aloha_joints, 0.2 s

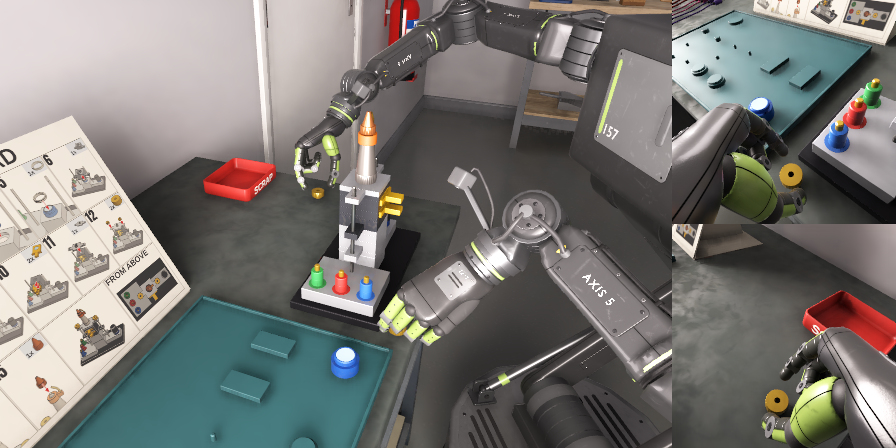R joints 97 69 -119 96 -79 24 -153, 527 -304 34, 0 47 -88, 100 0 0, 23, tips 15 20 124, 15 73 126, 7 44 74, -10 40 66, -22 39 60. L joints 43 41 -60 128 17 -89 107, 460 108 31, 24 -41 -88, -86 -50 0, 23, tips 15 -21 124, 15 -73 125, 6 -44 74, -10 -40 66, -21 -39 59. Torso joints 325. Base. Camera 632 605 507, -13 -84 -53, -99 15 1
[0.750, 0.716, -1.054, 2.234, 0.302, -1.550, 1.874, 0.24, 0.015, -0.021, 0.124, 0.015, -0.073, 0.125, 0.006, -0.044, 0.074, -0.010, -0.040, 0.066, -0.021, -0.039, 0.059, 1.698, 1.209, -2.069, 1.676, -1.376, 0.413, -2.665, 0.24, 0.015, 0.020, 0.124, 0.015, 0.073, 0.126, 0.007, 0.044, 0.074, -0.010, 0.040, 0.066, -0.022, 0.039, 0.060, 0.325, 0.000, 0.000, 0.000]

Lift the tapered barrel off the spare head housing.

[0.752, 0.717, -1.051, 2.234, 0.307, -1.553, 1.872, 0.24, 0.015, -0.020, 0.124, 0.015, -0.073, 0.125, 0.006, -0.043, 0.075, -0.010, -0.040, 0.066, -0.021, -0.039, 0.059, 1.700, 1.210, -2.067, 1.677, -1.374, 0.418, -2.666, 0.25, 0.014, 0.021, 0.124, 0.015, 0.074, 0.126, 0.007, 0.044, 0.074, -0.010, 0.040, 0.066, -0.021, 0.039, 0.059, 0.325, 0.000, 0.000, 0.000]
